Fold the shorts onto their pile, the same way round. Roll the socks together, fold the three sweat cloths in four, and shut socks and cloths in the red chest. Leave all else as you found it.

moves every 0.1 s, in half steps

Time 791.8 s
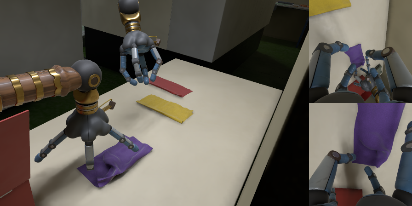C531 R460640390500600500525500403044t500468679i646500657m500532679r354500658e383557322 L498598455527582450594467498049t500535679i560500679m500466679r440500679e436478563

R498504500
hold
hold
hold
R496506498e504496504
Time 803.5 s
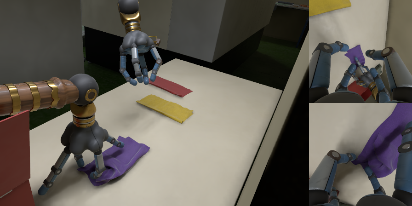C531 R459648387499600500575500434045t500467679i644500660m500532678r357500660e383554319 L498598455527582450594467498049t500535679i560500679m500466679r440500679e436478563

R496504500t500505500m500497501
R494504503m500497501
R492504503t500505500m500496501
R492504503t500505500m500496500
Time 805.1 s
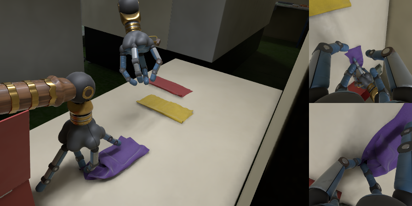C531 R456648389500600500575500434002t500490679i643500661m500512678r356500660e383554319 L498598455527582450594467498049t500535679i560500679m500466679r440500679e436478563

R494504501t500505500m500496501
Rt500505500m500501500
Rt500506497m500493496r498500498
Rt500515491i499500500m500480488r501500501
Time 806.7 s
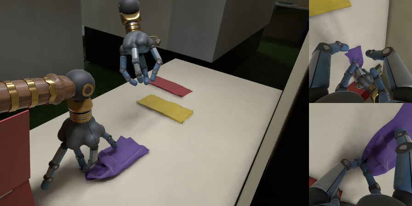C531 R456646390500600500575500434000t500492680i627500672m500510679r372500671e383554318 L498598455527582450594467498049t500535679i560500679m500466679r440500679e436478563

R500478500i494500503r507500504
R500478500i494500503r506500503
R500480500e508486499
R500482500i496500502r503500501
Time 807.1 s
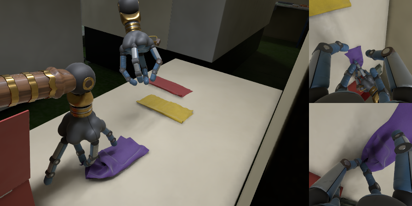C531 R457642390500600500575500434000t500492680i620500675m500510679r380500675e384552318 L498598455527582450594467498049t500535679i560500679m500466679r440500679e436478563

R500486500i496500501r503500501
Rr503500501
Ri498500501r503500501
hold
hold
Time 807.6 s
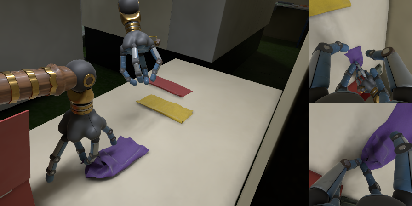C531 R457640390500600500575500434000t500492680i616500677m500510679r384500677e384551317 L498598455527582450594467498049t500535679i560500679m500466679r440500679e436478563

R502480502 L498496502498498500500i535500502r465500502
R509460505 L500494504i578500485r422500484
R513452509 L501494506498500500500i570500486r421500478
R511456509e521476508 L501496506498500500500i552500478r453500482
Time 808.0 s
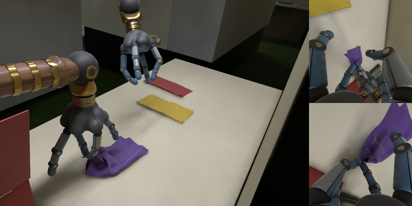C531 R459633391500600500575500434000t500492680i616500677m500510679r385500677e386548318 L499597456527581449594467499049t500535679i623500673m500466679r376500672e436477563

R513456507e521474506 L501496506496498500500r479500486
R513454507e519476506 L499494506i512500490r492500493
R511454507e517478508 L499494506498500500500r494500495
R513454507e517478510 L500494504498500500500
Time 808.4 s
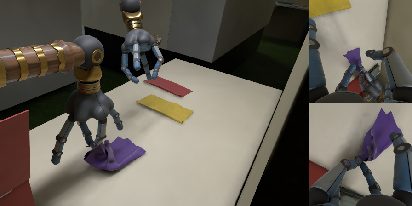C531 R462624393500600500575500434000t500492680i616500677m500510679r385500677e390543318 L499597457527580447595468500049t500534679i644500659m500466679r355500658e436474563

R513454507e517478510 L500494504496498500500
R513454507e519476510 L500496504e500502500
R513454507e519476510 L501496506498500500500e495512507
R511454507e517478510 L498494504496500500500e495514509
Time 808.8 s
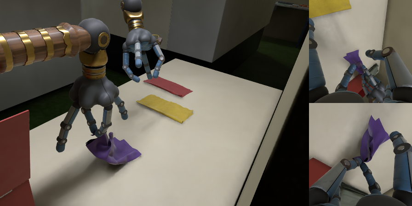C531 R466614394500600500575500434000t500492680i616500677m500510679r385500677e393538319 L500596459527579446595468501049t500534679i646500657m500466679r354500657e435474564

R514450500e515474508 L496494500492498501500
R517444494500502500500e515470504 L493496495490498501500
R517444490500504500500e515470504 L491496493490498503500
R519442490500504500500e515470504 L491494491490496503500
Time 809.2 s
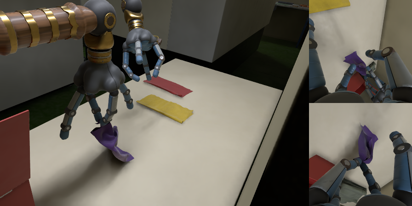C531 R470602393500600500574500433000t500492680i616500677m500510679r385500677e396532320 L500595458527576441595470505049t500534679i646500657m500466679r354500657e432477566

R519442492500504500500e515470506 L491496493488496501500e484538518
R519442492500504500500e515468508 L491496493488498501500e480546518
R517442492500504500500e515468508 L493494493488498503500
R517442490500504500500e515468508 L493494493488498503500
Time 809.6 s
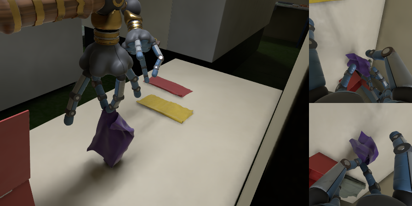C531 R475590392500600500572500430000t500492680i616500677m500510679r385500677e399525320 L499594457527571435596473510049t500534679i646500657m500466679r354500657e427484571

R517444490500504500500e515468510 L491496493488498501500
R519442492500504500500e513468511 L493494493490498501500
R519442492500504500500e516468514 L493494493490496501500
R517444488500504500500e513466511 L493496491488496503500
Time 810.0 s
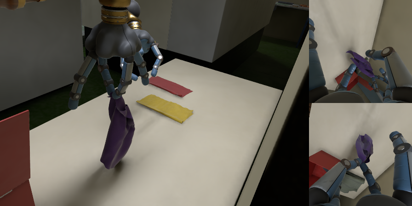C531 R479577390499600500570500428000t500492680i616500677m500510679r385500677e401518321 L498593455527566430596475513049t500534679i646500657m500466679r354500657e421495575

R516446482500504500500 L490498481486498504500
R517448474500504498500 L486498469486498504500
R517450472500504498500 L486498465484498504500
R517448470500504500500 L486498463484498504500
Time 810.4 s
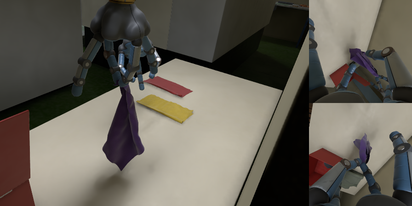C531 R484566385500600500567500426000t500492680i616500677m500510679r385500677e402511321 L496593449526559424596480517049t500534679i646500657m500466679r354500657e417506576

R517448472498504500500 L486500465484498504500
R517448474500506500500e509462507 L486500465484498504500
R515450472500506500500 L486500465484496504500
R515450470 L486498463486498504500
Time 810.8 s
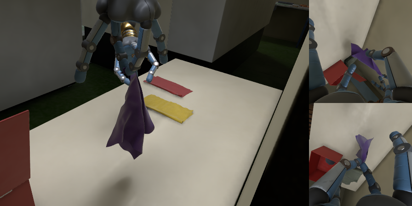C531 R488555379500600500564500423000t500492680i616500677m500510679r385500677e403504321 L494593442526551418597486522049t500534679i646500657m500466679r354500657e415519576

R515448472500504498500 L484498464486498504500
R515452472 L486500463484498504500
R509466475498502500500 L486500463486498504500
R504482479 L487498461488500503500
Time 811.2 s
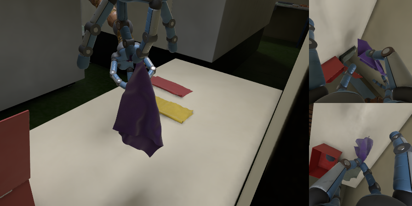C531 R492545373500600500563500422000t500492680i616500677m500510679r385500677e404498321 L491593433526543413597491524049t500534679i646500657m500466679r354500657e413530573

R502490482 L487498459488502501500
R502490480 L487500457488500501500
R500488480 L487498457488500501500
R500488482 L487498457488500501500
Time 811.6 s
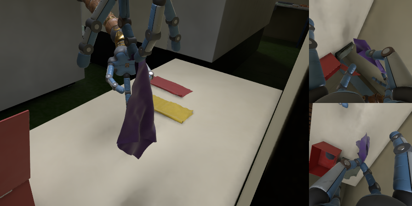C531 R493543369500600499563500422000t500492680i616500677m500510679r385500677e403497320 L489593424524535410597495524049t500534679i646500657m500466679r354500657e412540569

R500490482 L487500459488500501500
R500490482 L487500459488502501500
R500490482 L487498459488502501500e488564467
R500490482 L487498461488500503500
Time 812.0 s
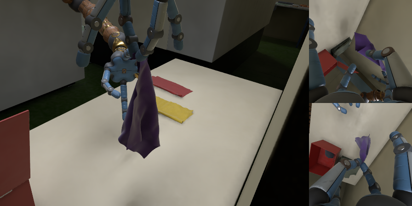C531 R494541365500600499563500422000t500492680i616500677m500510679r385500677e403496320 L487593415523527406597499523049t500534679i646500657m500466679r354500657e410552563

R499492488 L491498477
R497496494 L495498493
Re503494506
hold
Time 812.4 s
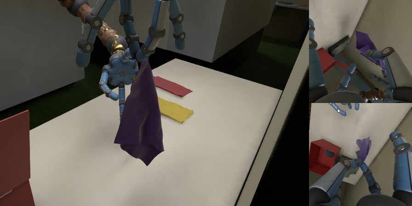C531 R494541363500600499563500422000t500492680i616500677m500510679r385500677e403495319 L486593412523525406597500524049t500534679i646500657m500466679r354500657e410555561

hold
hold
hold
hold
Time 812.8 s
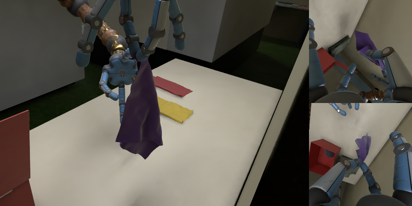C531 R494541363500600499563500422000t500492680i616500677m500510679r385500677e403494319 L486593412523525406597500524049t500534679i646500657m500466679r354500657e410555561

hold
hold
hold
hold
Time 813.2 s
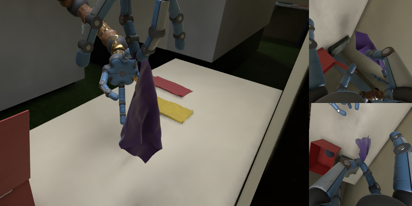C531 R494541363500600499563500422000t500492680i616500677m500510679r385500677e403494319 L486593412523525406597500524049t500534679i646500657m500466679r354500657e410555561

hold
hold
hold
hold
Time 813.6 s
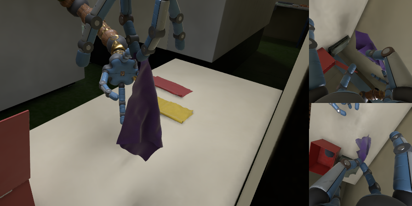C531 R495541363500600499563500422000t500492680i616500677m500510679r385500677e403494319 L486593412523525406597500524049t500534679i646500657m500466679r354500657e410555561

hold
hold
hold
hold
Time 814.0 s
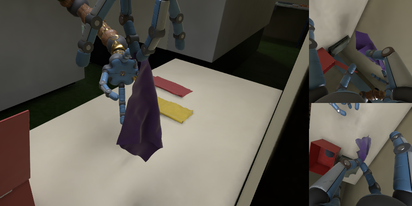C531 R495541363500600499563500422000t500492680i616500677m500510679r385500677e403494319 L486593412523525406597500524049t500534679i646500657m500466679r354500657e410555561

hold
hold
hold
hold
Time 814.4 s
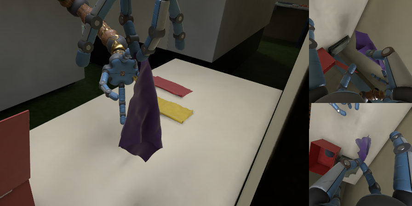C531 R495541363500600499563500422000t500492680i616500677m500510679r385500677e403494319 L486593412523525406597500524049t500534679i646500657m500466679r354500657e410555561

hold
hold
hold
hold
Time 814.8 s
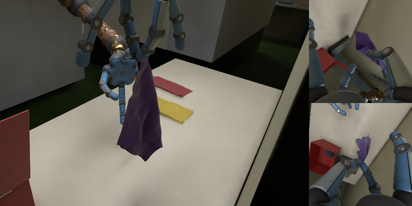C531 R494541363500600499563500422000t500492680i616500677m500510679r385500677e403494319 L486593412523525406597500524049t500534679i646500657m500466679r354500657e410555561

hold
hold
hold
R496498500502492500500 L508498501498504498500m500501500
R496498500502482500500 L516496502494510499500t500495498i498500502m500508497r502500502
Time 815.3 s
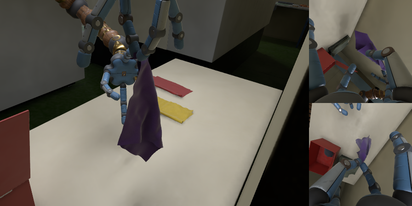C531 R494541363500600500566500425000t500492680i616500677m500510679r385500677e403495319 L488593412521523405598500521049t500534679i646500657m500466679r354500657e409557560

R496498498500478500500 L519496504494512499500t500498500i501500500m500503500r501500500
R496498498500478500500 L519494506494510499500t500496499i499500501m500506498r501500501
R496498498500478500500 L519494504494510499500t500492497i494500505m500512495r504500503
R496498498500478500500 L518494502494510499500t500500501i500500499m500498501r498500499
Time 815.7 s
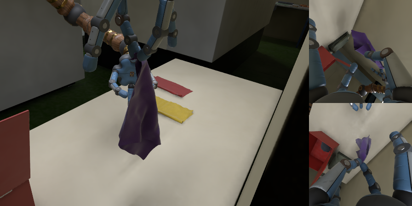C531 R494541363500600500578500438000t500492680i616500677m500510679r385500677e403495319 L492592413513518403599500513032t500527676i643500660m500476676r356500660e408565554

R496498500500478500500 L515494488494510499500i502500498
R496498500500478500500 L509494473494510499500i504500497
R496498498500476498500e504494504 L508494467496508500500
R496498498500478498500 L508494465496508500500e532514464
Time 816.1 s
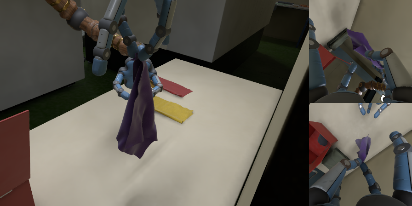C531 R495540363500600500588500453000t500492680i616500677m500510679r385500677e403494319 L495590408505514401600501506043t500531679i647500657m500469679r354500657e413568548

R496498498500478500500 L506494465496508498500
R496498500500478500500 L508494467496508498500
R496496500500478500500 L510492469496508500500
R496498498500480500500e503494506 L506494469496508500500
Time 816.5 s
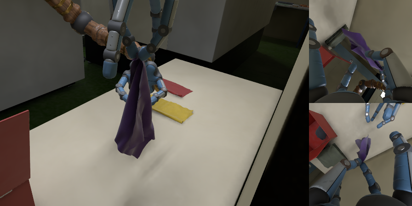C531 R494541363500600500595500468000t500492680i616500677m500510679r385500677e403494319 L497590400499511401600501499043t500531679i646500658m500468679r354500657e420571541

R496498498500488500500 L502496480
hold
L496496500
hold
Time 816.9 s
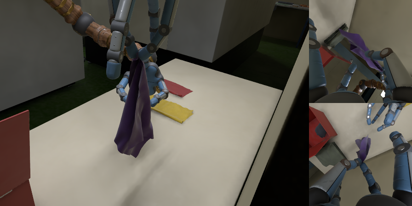C531 R494540363500600499596500471000t500492680i616500677m500510679r385500677e402493319 L498589399498511401600500498043t500531679i646500658m500468679r354500657e422572539

hold
hold
hold
R496500498
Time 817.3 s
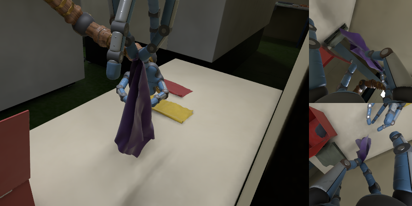C531 R494541363500600499596500471000t500492680i616500677m500510679r385500677e402493319 L498590399498511401600500498043t500531679i646500658m500468679r354500657e422572539

hold
hold
hold
hold
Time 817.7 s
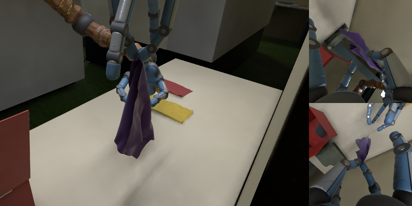C531 R494541363500600499596500471000t500492680i616500677m500510679r385500677e402493319 L498589399498511401600500498043t500531679i646500658m500468679r354500657e422572539

hold
hold
L496498486t500495500m500505500
L497500474
L498500468t500494500m500505500
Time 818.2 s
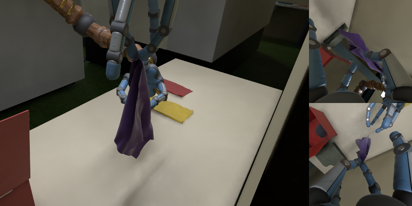C531 R494541363500600499596500471000t500492680i616500677m500510679r385500677e402493319 L498590395498511401600500498035t500527679i646500658m500472679r354500657e423572537

L499500470t500497499m500504498r501500501
L497498470t500492496i497500503m500512494r504500504
L497498470t500498499i499500500m500503499r501500500
L497498472t500495498i498500502m500507497r502500502
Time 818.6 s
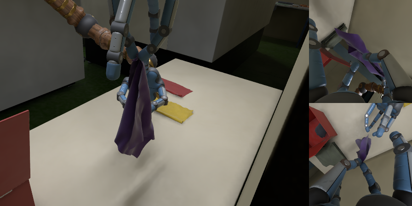C531 R494541363500600499596500471000t500492680i616500677m500510679r385500677e402493319 L498590388498511401600500498022t500522677i644500659m500479676r357500661e426572534

L497500474t500493497i494500505m500510496r504500503
L497500476t500491496i492500506m500512494r507500505
L497500476t500506503i502500498m500493504r496500496
L497500476r493500494
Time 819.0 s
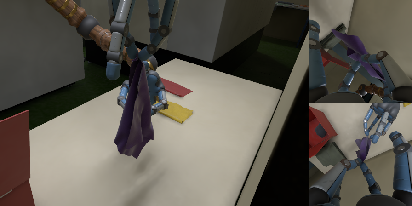C531 R494541363500600499596500471000t500492680i616500677m500510679r385500677e402493319 L498590383498511401600500498015t500519676i641500662m500484675r360500662e429573531

L497500476
L496498486t500503501
hold
hold
